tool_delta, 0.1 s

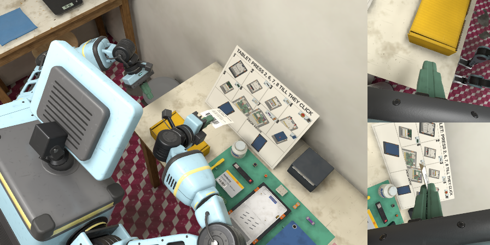R 80 939 557, 62 43 66, 32 -90 28, 0. L -139 1108 771, 40 83 -38, -68 -1 -73, 0. Base. Camera 1261, 0 86 50, 100 0 0

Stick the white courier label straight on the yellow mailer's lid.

R543474494500500500499 L500500500500500500501 B500500500
